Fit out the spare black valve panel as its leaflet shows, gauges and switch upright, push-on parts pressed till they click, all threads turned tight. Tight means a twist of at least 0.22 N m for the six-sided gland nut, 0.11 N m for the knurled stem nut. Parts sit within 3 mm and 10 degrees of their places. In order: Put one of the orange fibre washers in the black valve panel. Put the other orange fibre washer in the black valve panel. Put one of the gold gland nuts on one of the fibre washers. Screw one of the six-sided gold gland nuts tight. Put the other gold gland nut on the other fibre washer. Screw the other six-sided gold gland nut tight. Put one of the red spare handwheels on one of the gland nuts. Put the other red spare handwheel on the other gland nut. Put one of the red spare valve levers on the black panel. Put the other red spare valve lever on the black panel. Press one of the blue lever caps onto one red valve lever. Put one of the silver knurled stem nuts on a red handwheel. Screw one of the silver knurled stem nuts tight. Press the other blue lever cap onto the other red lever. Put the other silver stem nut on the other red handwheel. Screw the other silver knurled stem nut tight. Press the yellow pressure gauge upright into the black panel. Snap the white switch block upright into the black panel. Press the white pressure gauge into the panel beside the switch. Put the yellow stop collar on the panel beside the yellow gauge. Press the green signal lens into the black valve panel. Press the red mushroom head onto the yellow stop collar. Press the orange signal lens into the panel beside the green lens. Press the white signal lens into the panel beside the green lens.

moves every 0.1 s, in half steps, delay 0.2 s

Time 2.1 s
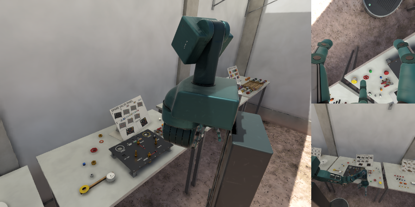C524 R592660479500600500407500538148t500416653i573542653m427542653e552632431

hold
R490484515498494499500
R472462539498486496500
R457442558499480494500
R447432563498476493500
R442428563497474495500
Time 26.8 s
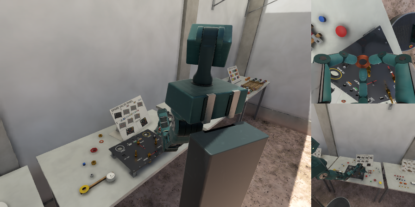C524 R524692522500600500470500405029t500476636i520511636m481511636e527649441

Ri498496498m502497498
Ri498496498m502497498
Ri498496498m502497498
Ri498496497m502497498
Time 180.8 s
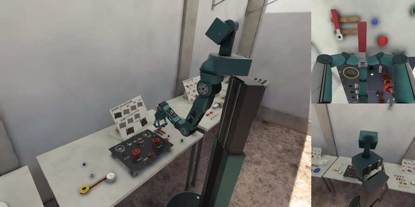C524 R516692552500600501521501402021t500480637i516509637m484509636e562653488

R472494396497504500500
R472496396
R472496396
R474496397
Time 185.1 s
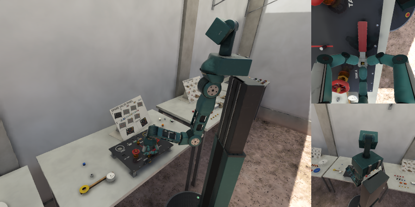C524 R498702480500600500526500404021t500480637i516509636m484509636e567656468

R499500502t500505497i495494496m504495497
R497500503i495494496m504495497
Ri495494496m504495497
R498500499i495494496m505495497
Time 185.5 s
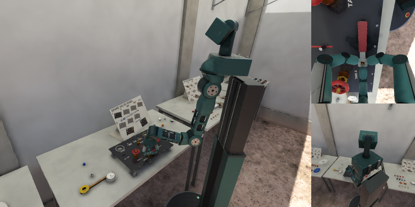C524 R498702480500600500526500404021t500480637i516509636m484509636e567656469

R498504499t500506496i494493495m505494496
R498508499t500505497i495494496m504495497
R500508500i495494496m504495496
R500506500i495494496m504495496
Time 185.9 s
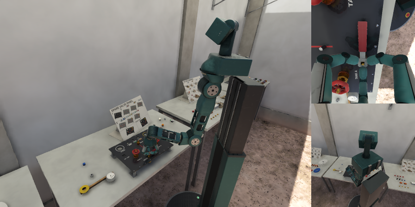C524 R498703480500600500526500404021t500480637i516509636m484509637e567656468

Ri495494496m504495496
Rt500506496i494493495m505494495
Rt500507496i493492495m506494495
R500500500i493492495m507493495
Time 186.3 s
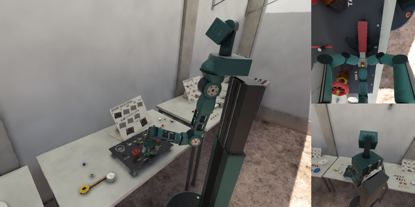C524 R498703480500600500526500404021t500480636i516509636m484509636e568656469

Ri493492494m507493495
Ri493492494m507493495
Ri493492494m507493495
Rt500505497i495494496m505495496
Rt500501499i498498499m501499499
Rt500499500i501500500m499500500
Rt500498500i501501500m499501500
Rt500497500i502501500m498501500
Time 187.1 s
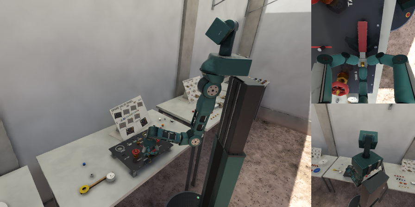C524 R498703480500600500526500404021t500480636i516509636m484509637e568656469

Rt500495500i505503500m495503500
Rt500497500
hold
hold
hold
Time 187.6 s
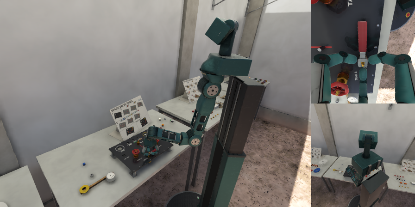C524 R498703480500600500526500404031t500475637i520512636m480512637e568656469

R499494502t500499500i501501500m499501500
R499472502
R501450511500502500500
R505442541500504500500
R509450573500508500500
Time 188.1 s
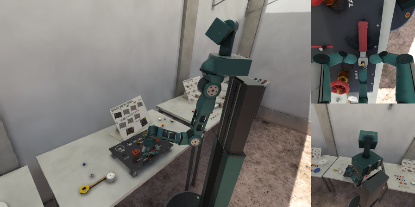C524 R498700481500600500526500404034t500475636i522513636m478513637e566656469

R513470594500510500500
R512488604500508500500
R512500607500508500500
R512504607
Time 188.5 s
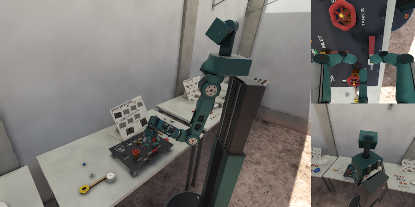C524 R500691497500600500521500402034t500474636i522513636m478513637e565656472

R512506607503504500500
R511508606503504500500
R511508606
R512508607
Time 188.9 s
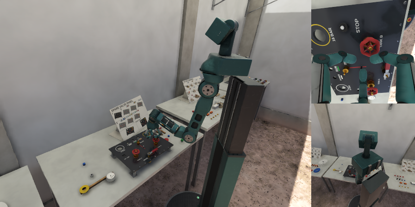C524 R502692520500600499517499401034t500474636i522513636m478513637e562655477

R512506607
R512506607502498501500
R511508606502494501500
R512510604503492500500
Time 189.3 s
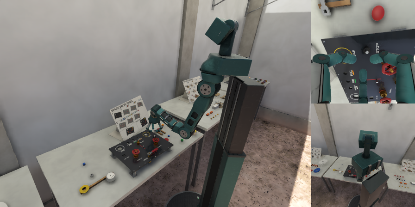C524 R505693542500600499516499401034t500474636i522513636m478513637e557653487

R512516604503492500500
R512526601502492501500
R509544589500492500500
R508560572503492500500
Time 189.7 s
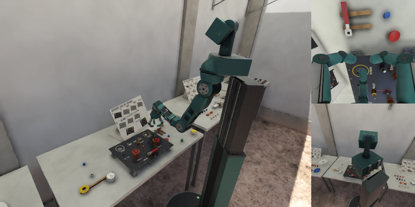C524 R507695562500600499521499402034t500474636i522513636m478513637e554649496

R504564542
R499556517502498501500
R497532503
hold
